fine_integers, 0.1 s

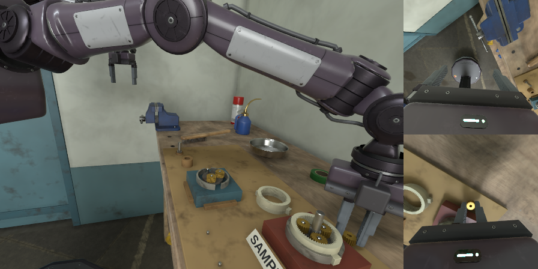R 130 -849 43, 0 0 -100, -32 -95 0, 19. L 511 -35 240, 0 0 -100, 0 -100 0, 110. Base. Camera -196 -670 291, 90 30 -31, 33 -94 6
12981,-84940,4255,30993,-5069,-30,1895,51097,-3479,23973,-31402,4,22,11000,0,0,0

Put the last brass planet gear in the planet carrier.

13267,-84046,6495,31216,-3514,-35,1,51106,-3447,23974,-31411,4,38,11000,-5,-8,1
